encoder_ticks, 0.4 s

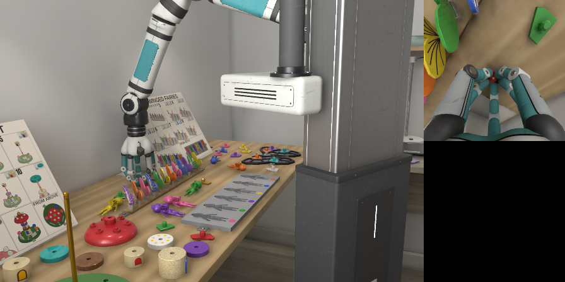R joints -36 59 96 0 25 18, 492 311 21, 0 0 -100, 95 30 0, 19, tips 0 -19 147, 15 -5 147, 10 14 146, -10 13 147, -18 -6 147. Torso joints 765. Base. Camera -652 801 407, 81 -55 -21, -57 -82 -2
1642,2716,3139,2049,2336,2252,19,0,-19,147,15,-5,147,10,14,146,-10,13,147,-18,-6,147,765,0,0,2048

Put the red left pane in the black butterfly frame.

1642,2717,3138,2049,2336,2251,7,0,-13,144,5,-1,142,4,7,142,-4,5,142,-10,-4,143,765,0,0,2048
